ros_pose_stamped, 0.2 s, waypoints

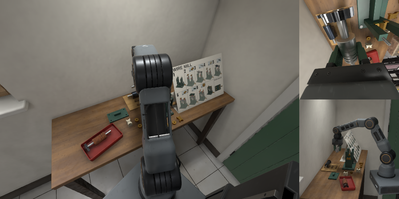R 457 -286 958, -1 0 -100, -95 31 0, 40. Base. Head -45 46. Camera -2 109 1443, 49 -49 -72, -71 -70 0
pose: {position: {x: 0.4573, y: -0.2859, z: 0.9578}, orientation: {x: 0.586, y: -0.810, z: -0.001, w: 0.003}}
gripper: {position: 0.0395}
base: {forward: 0.0000, left: 0.0000, turn_left: 0.000}
head: {pan: -0.790, tilt: 0.801}

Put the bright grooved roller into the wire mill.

pose: {position: {x: 0.4198, y: -0.2921, z: 1.0007}, orientation: {x: 0.586, y: -0.810, z: 0.000, w: 0.005}}
gripper: {position: 0.0297}
